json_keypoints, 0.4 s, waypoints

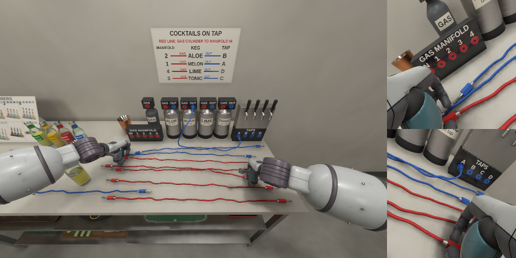R 560 -285 5, -2 1 -100, 95 -31 -2, 1, tips 24 41 133, 27 70 136, 9 55 79. L 691 396 12, 10 0 -99, -99 5 -10, 14, tips 24 -34 133, 26 -83 135, 9 -55 93. Base. Head 0 38. Camera 196 0 608, 79 0 -61, 0 -100 0
{"right": {"points": [562.2, -285.9, 124.6, 549.9, -281.8, 4.9, 570.0, -288.2, 4.4], "thumb": [24.1, 41.4, 133.4], "index": [27.1, 70.3, 135.7], "middle": [8.6, 55.5, 78.9]}, "left": {"points": [678.8, 396.7, 131.4, 673.9, 397.1, 10.3, 707.7, 395.5, 13.7], "thumb": [23.9, -34.2, 132.9], "index": [25.9, -82.5, 135.0], "middle": [8.7, -54.5, 92.7]}, "base": [0.0, 0.0, 0.000], "head": [-0.001, 0.662]}

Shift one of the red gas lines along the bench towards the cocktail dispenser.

{"right": {"points": [562.3, -285.9, 124.2, 550.3, -282.0, 4.4, 569.6, -288.2, 4.0], "thumb": [26.6, 59.5, 123.3], "index": [30.5, 52.6, 125.2]}, "left": {"points": [679.0, 396.9, 123.6, 674.2, 397.5, 2.4, 708.3, 395.8, 5.9], "thumb": [23.7, -34.4, 132.7], "index": [25.1, -82.2, 135.0], "middle": [8.7, -54.6, 92.8]}, "base": [0.1, -0.1, 0.000]}
